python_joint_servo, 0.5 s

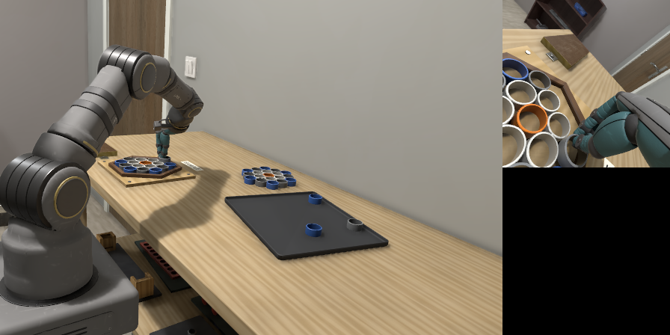R joints -29 41 10 72 38 45 -74, 456 412 36, 0 10 -100, 5 99 10, 0, tips 13 35 104, 17 43 105, 3 44 105. Torso joints 444. Base. Camera -71 -665 374, 60 75 -28, 79 -60 10
arm.servo_j([-0.511, 0.711, 0.169, 1.264, 0.664, 0.791, -1.291])
arm.gripper.move(0.000)
arm.move_thumb(0.013, 0.035, 0.104)
arm.move_index(0.017, 0.043, 0.105)
arm.move_middle(0.003, 0.044, 0.105)
torso.move(0.444)
base.move(0.000, 0.000, 0.000)

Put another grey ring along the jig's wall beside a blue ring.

arm.servo_j([-0.503, 0.723, 0.177, 1.280, 0.672, 0.770, -1.312])
arm.move_thumb(0.013, 0.034, 0.104)
arm.move_index(0.017, 0.045, 0.105)
arm.move_middle(0.003, 0.045, 0.105)
